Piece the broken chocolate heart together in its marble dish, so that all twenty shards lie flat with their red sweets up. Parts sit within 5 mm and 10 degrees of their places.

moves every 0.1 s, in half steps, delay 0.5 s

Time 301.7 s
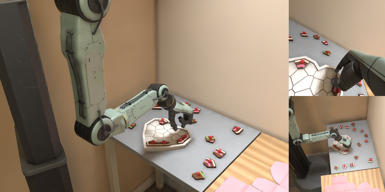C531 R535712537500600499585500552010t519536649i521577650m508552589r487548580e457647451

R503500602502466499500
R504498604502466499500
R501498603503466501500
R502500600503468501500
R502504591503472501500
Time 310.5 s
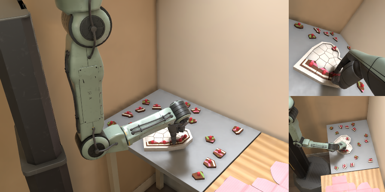C531 R527718517500600500511500599004t519541649i521573650m508554576r487551567e451663450

R504470498500502500500m500500503r500500503
R514472488500506500500m500500503
R527482477500514500500r500500501
R545492461500524500500m500500502
R560498447500530500500
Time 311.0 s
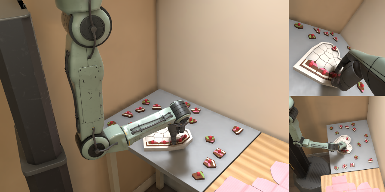C531 R527717517500600500511500599010t519536649i521577651m508553584r487548577e451663450

R570500439500536500500m500500502
R574500437497538499500m500499502
R573500436497538499500
R573502436499538498500
R570506439499536498500
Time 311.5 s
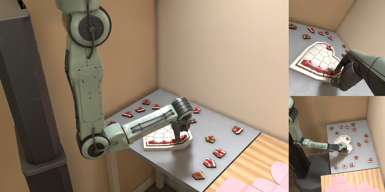C531 R535711510500600501525499597010t519536649i521577651m508553588r487548579e452663451

R562510446497532499500
R549514459497524499500
R535512471499518498500
R519510484
R508506494499504498500
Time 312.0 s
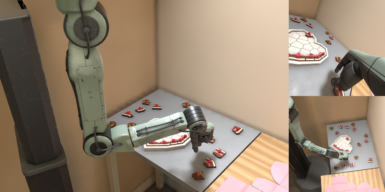C531 R555712492500600501557499582010t519536649i521577651m508552590r487548579e458664453

hold
hold
hold
R493516508
R486532516t500502500i500497500
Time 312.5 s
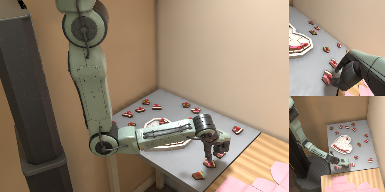C531 R565715484500600501570500571010t519536649i521577650m508552590r487548579e461664453

R488532511t500505500i500494500
R495524503i500494500
R500514500t500505500i501493500
Rt500504500i501493500
Rt500499500i501493500
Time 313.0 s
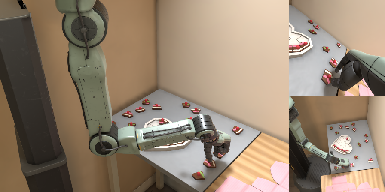C531 R564717485500600500570500571010t519536649i521577650m508552590r487548579e460664453

Rt500503499i501495498m500500499
Rt501508497i501493496m500500497r500500497
Rt501513496i501491496m500499496r500500496
Rm500500496
R500496500t501510497m500500496r500500497
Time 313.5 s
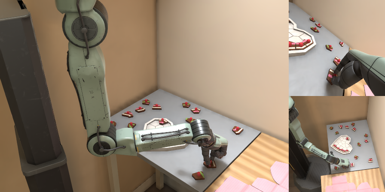C531 R563722486501600500570500571002t519540649i521570651m508552590r487548579e459664453

R500490500m500500496r500500497
R500476500m500500496r500500497
R499466503m500500496r500501497
R493462517m500500496r500501497
R484462535498498501500
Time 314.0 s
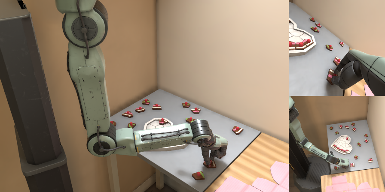C531 R563722486500600500570500571000t519541648i522569650m508552586r487548576e459664453

R472466559499496503500m500500497r500501497
R462472580501496502500
R456484590500496500500m500501498r500501498
R454494594502494499500
R453500596502494499500m500502498r500502499
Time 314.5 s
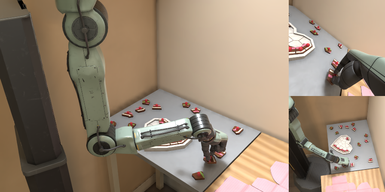C531 R562715487501600500570499571000t519541648i522569650m508552580r487549571e459664453

R455500595503494501500
R458502589503494501500
R462508580
R471512562503496501500
R480512544
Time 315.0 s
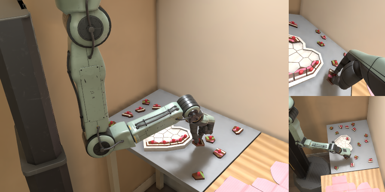C531 R552709509500600499568501574000t519541648i522569650m508553577r487551568e456663452

R490508523
R496506509
R499502503500500500500
hold
hold
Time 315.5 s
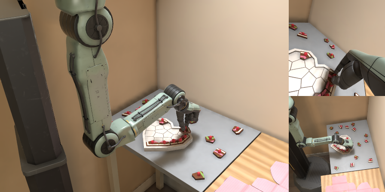C531 R541711533500600499564500577001t519541648i522569650m508555575r487552567e459664453

hold
R499512498500502500500
R497522499500504500500
R498524501
R501520502
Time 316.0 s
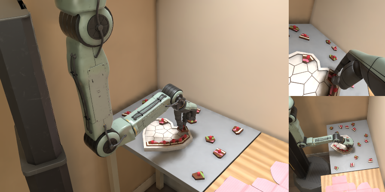C531 R540712535500600500564500577001t519541648i522569650m508555575r487552567e459664453

R504512500
R505506497500498500500t502507498i501492497
R504504498t500502499i500497499
R502504499t500499500i500501500
R500500500
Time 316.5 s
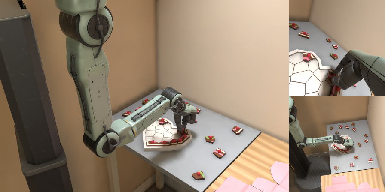C531 R539717535500600500565500576001t519541648i522569650m508555575r487552567e459664453

R500496500i500501500
Rt500499500i500501500
Rt500497500i499503500
Rt500494500i499508499m500498503r500498503
Rt500495500i499506499m500500505r500497507
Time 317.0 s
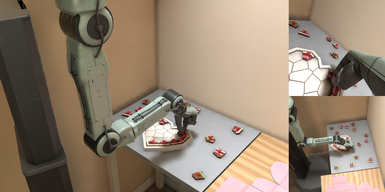C531 R540718535500600500565500576003t519540648i521570651m508555575r487552567e459664453

Rt500498500m500499506r500497508
R500496500t500501500i500501500m500497506r500498508
R500482500m499499508
R501470502r500500503
R508472516r500500502
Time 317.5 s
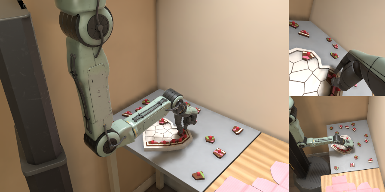C531 R540717535500600500565500576009t519536648i521575650m508553577r487551569e459664453

R517482534m500500503
R530494559500502500500m500500502
R541498580500504500500
R548500590500506500500
R550500593
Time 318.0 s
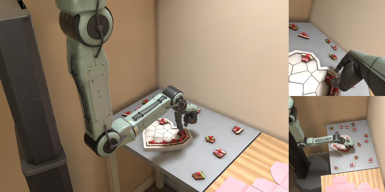C531 R541712536500600500565500576010t519536648i521577650m508552587r487548579e460664454

R548498594502504499500
R548498594502506499500
R546504589502506499500
R543510579
R531512560502502499500
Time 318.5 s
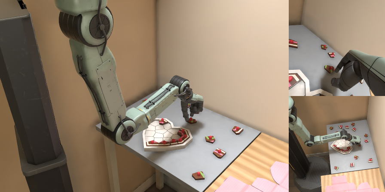C531 R551712554500600499567501574010t519536648i521577650m508552589r487548580e472662466

R521510541
R512508523501502497500
R505506509
R501504502502500499500
hold
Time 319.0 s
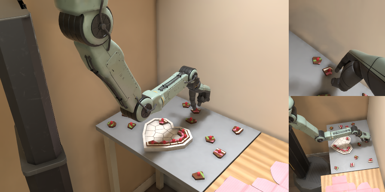C531 R563713578499600499570501572010t519536648i521577650m508552589r487548580e489653487

hold
hold
R493516508
R486532516
R489532513t500504500i500496500
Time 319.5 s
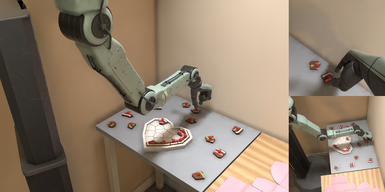C531 R566715583500600500570500571010t519536648i521577650m508552589r487548580e493650493

R496522505
R499512498t500504500
R501504497t500504500i500496500
Ri500496500
Rt500504500
